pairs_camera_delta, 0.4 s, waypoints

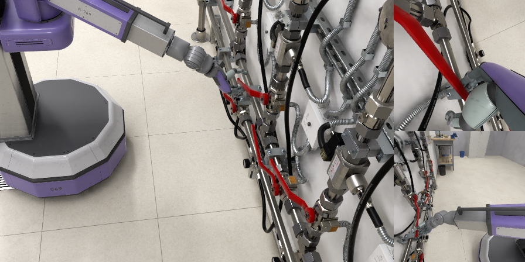R 179 -189 1609, 87 -20 45, 3 94 35, 45, tips 15 17 122, 21 77 123, 4 78 123, -12 79 120, -28 79 107. Camera 1634, 5 -67 -74

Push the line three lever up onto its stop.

position x=+2 y=-42 z=-16 rotation rx=+6.5 ry=-0.9 rz=+0.8 grip=-7 thumb thumb_x=+0 thumb_y=+0 thumb_z=+0 index index_x=+0 index_y=+0 index_z=+0 middle middle_x=+0 middle_y=-1 middle_z=+0 ring ring_x=+0 ring_y=-2 ring_z=-1 little little_x=+1 little_y=-1 little_z=+0
